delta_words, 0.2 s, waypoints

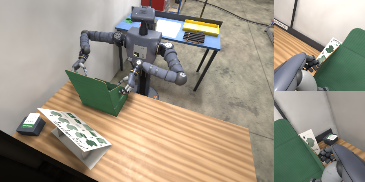R -400 708 739, 42 50 -76, -87 -1 -49, 55, tips 15 12 124, 21 82 126, 4 82 126, -12 82 122, -27 84 109. L -103 708 623, -82 50 -29, -33 1 95, 55, tips 15 -11 125, 21 -82 125, 4 -82 125, -12 -82 121, -27 -85 109. Base. Camera 962, 2 76 65, 100 -2 0

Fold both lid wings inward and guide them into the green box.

R left 2 away 1 tipaway 0 close 1t500500500i500500500m500500500r500501500l500500500 L right 1 close 1t500500500m500500500r500500500l500500500 B500500500
